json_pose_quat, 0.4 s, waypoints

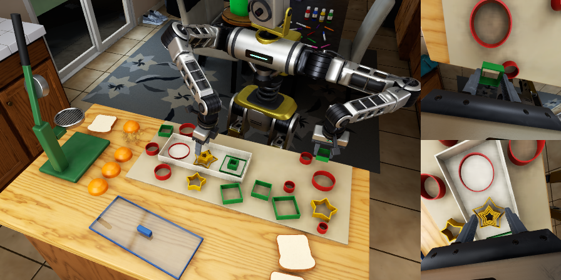R 462 -38 1014, 2 -16 -99, -99 -10 0, 60. L 257 359 1016, -17 -3 -98, 21 -98 0, 43. Base. Camera 1139 438 1843, -60 -39 -69, -54 84 -1
{"right": {"position": [0.462, -0.038, 1.014], "rotation": [0.055, 0.740, -0.668, 0.060], "gripper": 0.060}, "left": {"position": [0.257, 0.359, 1.016], "rotation": [0.008, 0.991, 0.105, -0.088], "gripper": 0.043}, "base": [0.000, 0.000, 0.000]}

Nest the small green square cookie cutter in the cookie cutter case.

{"right": {"position": [0.448, -0.115, 1.014], "rotation": [0.043, 0.571, -0.820, 0.028], "gripper": 0.063}, "left": {"position": [0.333, 0.247, 1.019], "rotation": [0.009, 0.991, 0.105, -0.088], "gripper": 0.033}}
